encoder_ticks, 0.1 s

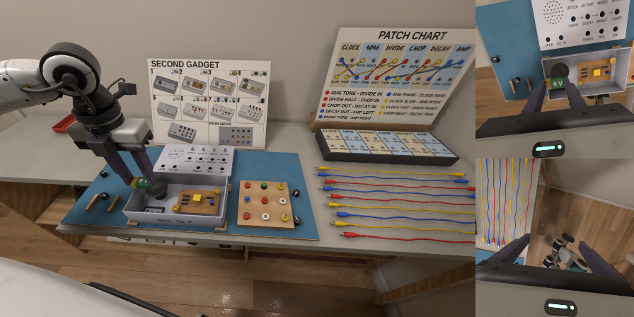R joints 164 79 -128 117 -62 115 -70, 300 -386 254, 0 0 -100, -94 -33 0, 128. L joints 101 79 -91 126 -83 97 -119, 347 340 104, 1 1 -100, 25 -97 -1, 47. Torso joints 304. Base. Camera 148 24 457, 68 21 -70, 30 -95 0
3908,2948,593,3376,1338,3359,1256,128,3200,2949,1013,3479,1101,3150,696,47,304,0,0,2048

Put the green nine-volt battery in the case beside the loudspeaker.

3908,2949,592,3377,1337,3358,1256,128,3197,2956,997,3555,1106,3130,756,37,305,0,0,2048
